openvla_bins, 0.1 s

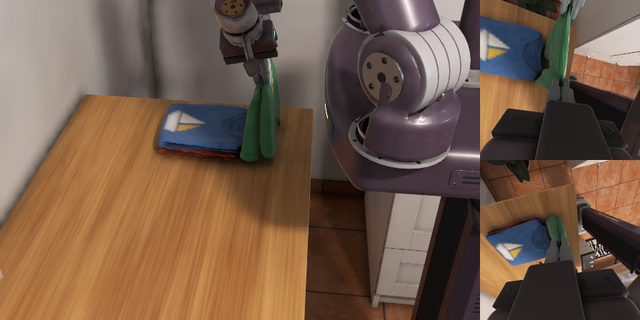R 52 -239 1303, 19 86 48, 97 -9 -22, 7. L 41 -161 1184, 26 49 83, 97 -12 -23, 6. Base. Camera 1555, 0 -81 -59

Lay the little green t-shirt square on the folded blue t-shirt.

123 128 130 128 128 128 18 123 128 130 128 128 128 18 128 128 128
